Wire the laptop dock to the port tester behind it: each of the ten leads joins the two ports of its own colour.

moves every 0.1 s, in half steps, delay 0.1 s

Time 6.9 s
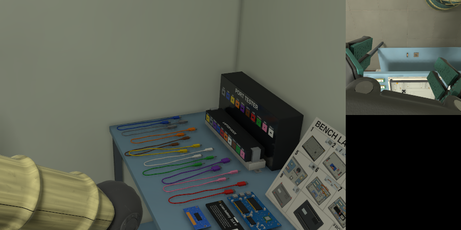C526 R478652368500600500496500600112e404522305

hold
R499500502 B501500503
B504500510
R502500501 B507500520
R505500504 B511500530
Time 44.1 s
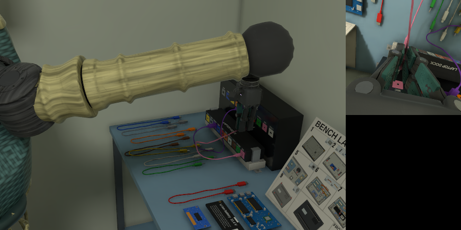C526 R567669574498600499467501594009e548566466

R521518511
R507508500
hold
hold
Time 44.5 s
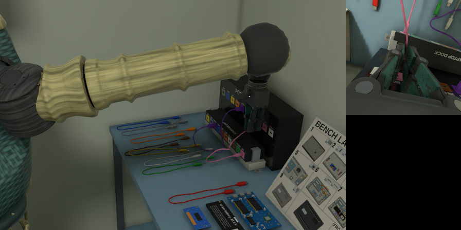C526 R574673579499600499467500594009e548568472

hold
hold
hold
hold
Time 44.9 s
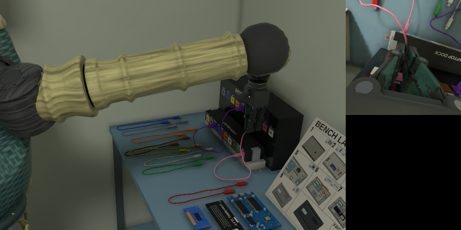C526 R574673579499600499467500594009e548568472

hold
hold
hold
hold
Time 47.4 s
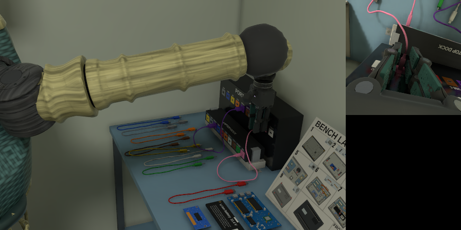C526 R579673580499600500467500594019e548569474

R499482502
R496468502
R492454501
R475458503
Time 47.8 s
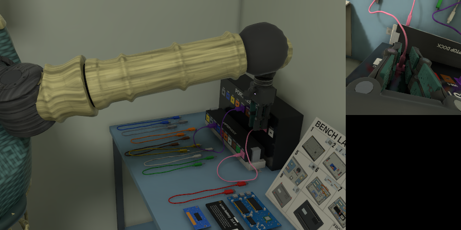C526 R579670580499600500467500594019e547567474

R450480502
R425500503
R404512504
R397514507
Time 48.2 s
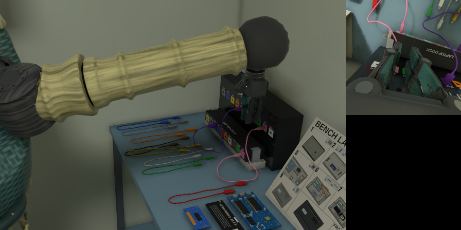C526 R569665581500600500467500594019e547564472

R405512505
R426510504
R452508504
R474504501
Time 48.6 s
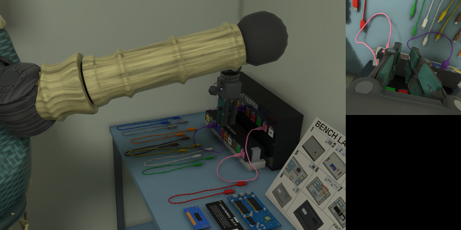C526 R549668582500600500467500594019e546562473

R490502500
hold
hold
R487508500500500500497
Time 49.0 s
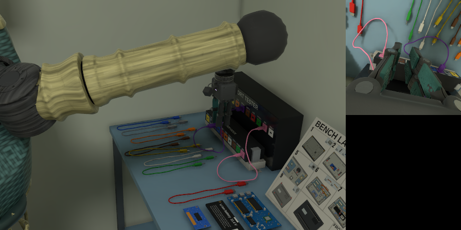C526 R546668582499600500467500594019e546561473

R473522499
R450544500
R434566500
R442592501
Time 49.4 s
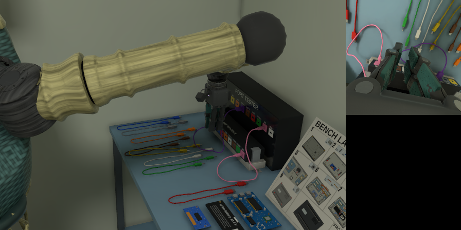C526 R539675582500600500467500594016e546563475

R454610500
R477606500
R494588501
R515554507
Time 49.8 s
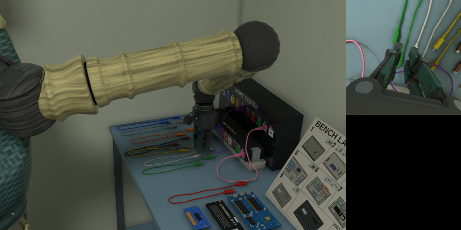C526 R531698583500600499467501594016e546570485

R526528512
R521518511500500500500
R511520506
R503514502
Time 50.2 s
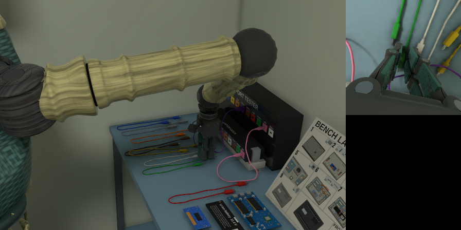C526 R535705584499600499467501594016e546575489

R500504500
hold
hold
R498498499500500500484
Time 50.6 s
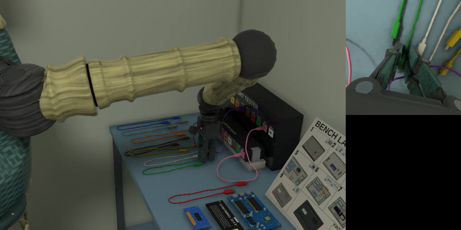C526 R536706584500600499467501594016e546576490

hold
hold
hold
hold
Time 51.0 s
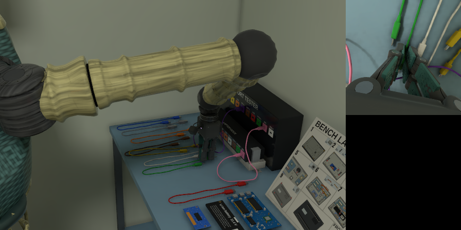C526 R536706584499600499467501594009e546576489

hold
R494488498
R485476496
R467466487e502484481
R453458482
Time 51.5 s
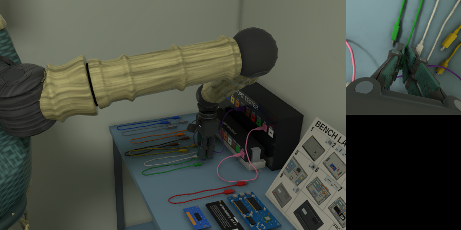C526 R533703584500600499467501594009e546575488

R464430485
R485400493
R501386498
R513390500
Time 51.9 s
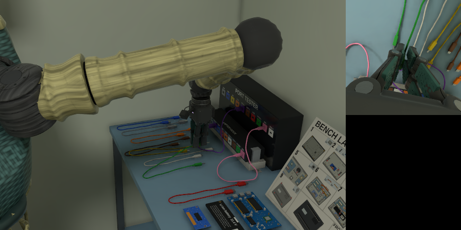C526 R527686581500600500467500594009e546567481

R541418496
R573452493
R597486491
R600514491
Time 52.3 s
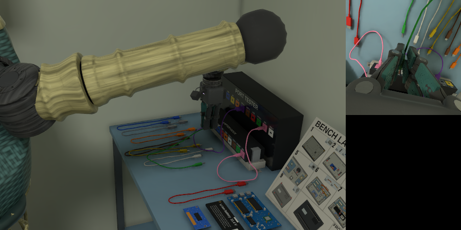C526 R539671580499600499467500594009e546561473

R572546495
R537572498
R512586501
R500586500
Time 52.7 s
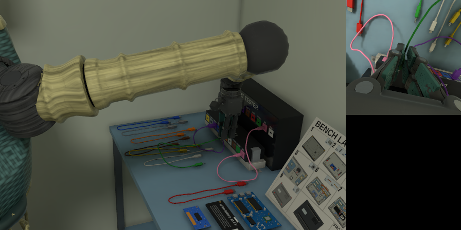C526 R552682579499600499467501594009e547567473

R497568500
R498544499
R497520500
hold
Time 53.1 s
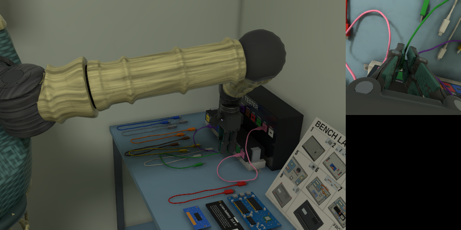C526 R552696578499600499467501594009e548573478

hold
hold
R504498501
R512498504
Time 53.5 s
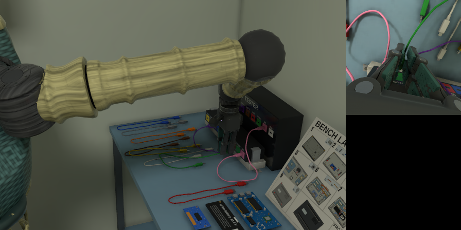C526 R552696579499600499467501594009e548573478

R517500508
R518500509
R521500509
R524500508
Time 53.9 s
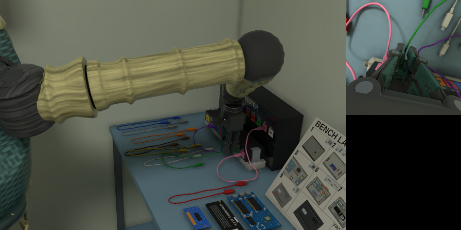C526 R555695580499600499467501594009e548574479

R521500509
R520502507
R509502504
R506502502
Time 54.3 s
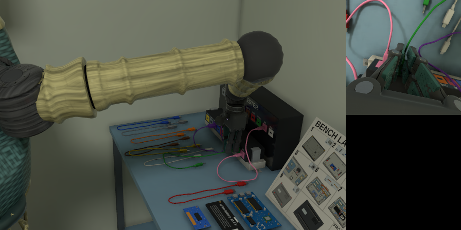C526 R557695580498600498467501594009e548575480

R502500501
R498500499
hold
hold
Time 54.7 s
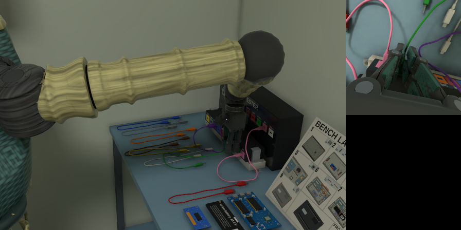C526 R557695580499600499467500594009e548574479

hold
hold
R498500499
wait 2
R498500499500500500510
R498500499500500500505
hold
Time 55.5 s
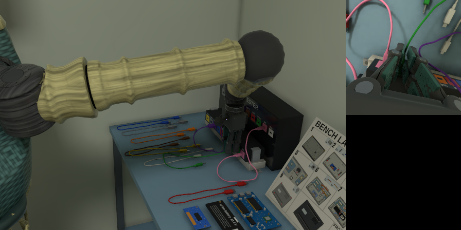C526 R557696580499600499467500594014e548574479

hold
R497492500
R498482499
R500462500
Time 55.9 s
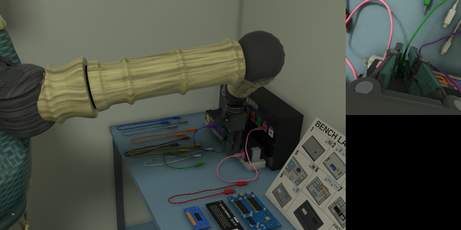C526 R557695580499600499467500594014e548574479

R499438502
R496418499
R489408494
R471418485
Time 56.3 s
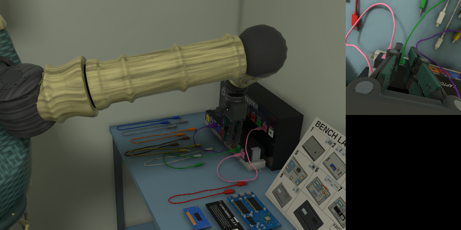C526 R556683580499600500467500594014e548569475

R447442474
R431466465
R427482464
R439490471e501498473
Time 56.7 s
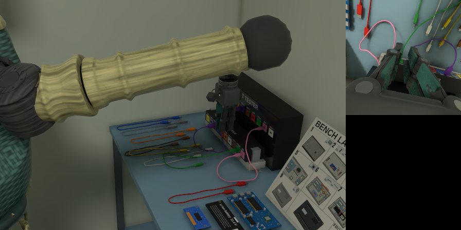C526 R547670575500600500467500594014e547562466

R457494480
R477498490
hold
R497500500
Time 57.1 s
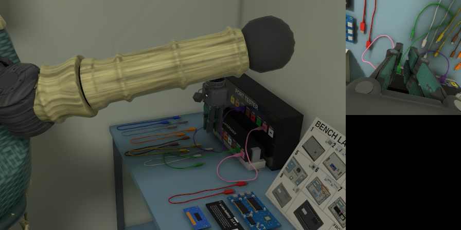C526 R537668570500600500467500594014e547561461

hold
hold
R484504498500498500506
R468510498500496500500
R451530498500492500500
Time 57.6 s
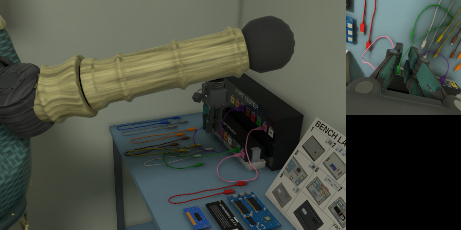C526 R536669570499600499466500594018e547562462

R441554498500490500500
R456586499500492500500
R477610500
R493614500
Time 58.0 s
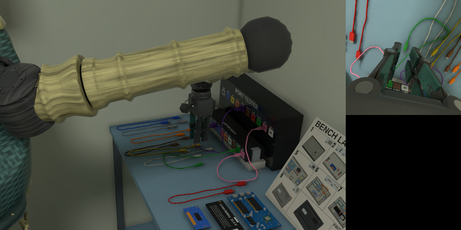C526 R525680570500600499461501592020e547564468

R499600502
R498570509
R495542516
R498528516
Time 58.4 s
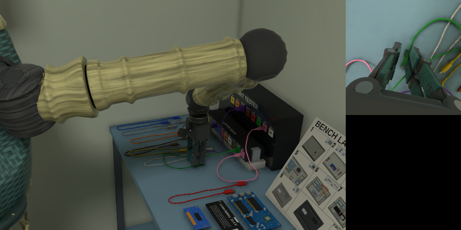C526 R525701570499600499461501592020e548573477

R500524507
R502514501
hold
hold
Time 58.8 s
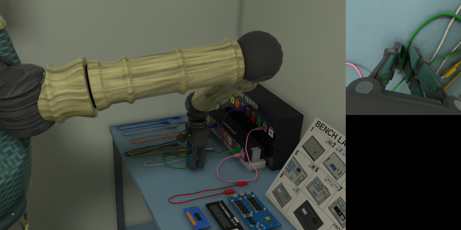C526 R525707572499600499461501592020e548575481

R497498500
Re501508498
hold
R500500500500500500480
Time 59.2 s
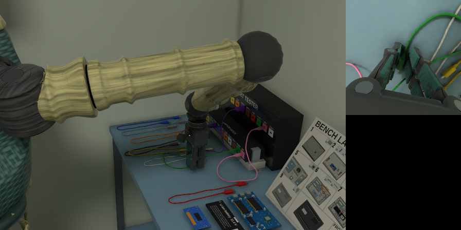C526 R524706572500600499461501592020e548575481

hold
hold
hold
R498492499
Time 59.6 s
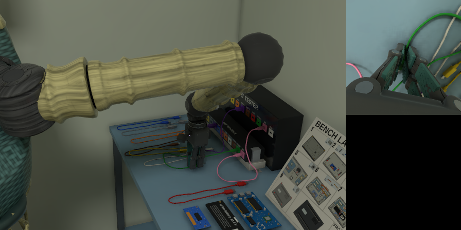C526 R525707572500600499461501592009e548576481

R499480494
R500460490
R499438484
R503414487
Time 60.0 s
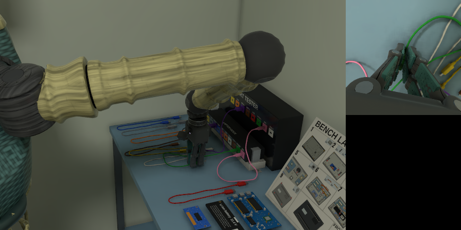C526 R525702571500600500461500592009e548574478

R512394497
R529390512
R555400524497502500500
R579422535497504500500
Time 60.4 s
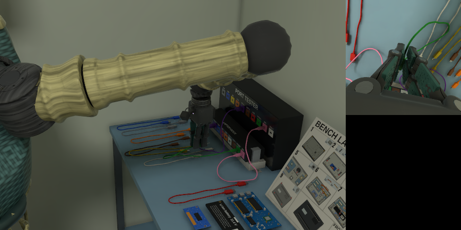C526 R528681571499600500461500592009e547565468

R597450544498506499500
R606472549501506498500
R609486548501506498500
R606498546
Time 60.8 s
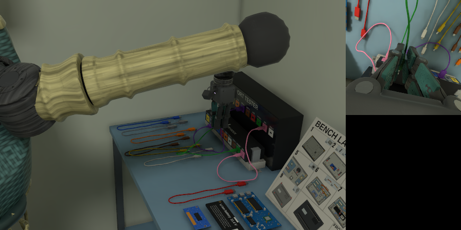C526 R547669579499600499464501593009e547562471

R592512540500504497500
R570522531
R543524520
R520518507501500498500
